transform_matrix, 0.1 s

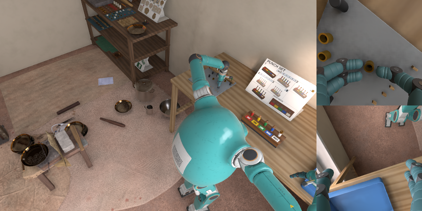R 277 -403 238, 0 0 -100, 0 100 0, 126, tips 0 -75 146, 12 74 147, -12 74 147. L 411 583 17, 7 9 -99, -61 -78 -11, 21, tips 0 19 129, 12 -18 131, -12 -19 131. Base. Camera -531 -545 1306, 22 63 -75, 95 -32 0
right matrix: -1.000 0.002 -0.001 0.277 0.002 1.000 0.003 -0.403 0.001 0.003 -1.000 0.238; gripper: 0.126; thumb: 0.000 -0.075 0.146; index: 0.012 0.074 0.147; middle: -0.012 0.074 0.147
left matrix: 0.789 -0.611 0.066 0.411 -0.615 -0.784 0.086 0.583 -0.001 -0.108 -0.994 0.017; gripper: 0.021; thumb: 0.000 0.019 0.129; index: 0.012 -0.018 0.131; middle: -0.012 -0.019 0.131
base: 0.000 0.000 0.000

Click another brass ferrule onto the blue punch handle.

right matrix: -1.000 0.002 -0.001 0.277 0.002 1.000 0.002 -0.403 0.001 0.002 -1.000 0.238
left matrix: 0.787 -0.613 0.067 0.411 -0.617 -0.782 0.088 0.583 -0.002 -0.110 -0.994 0.011; index: 0.012 -0.018 0.130
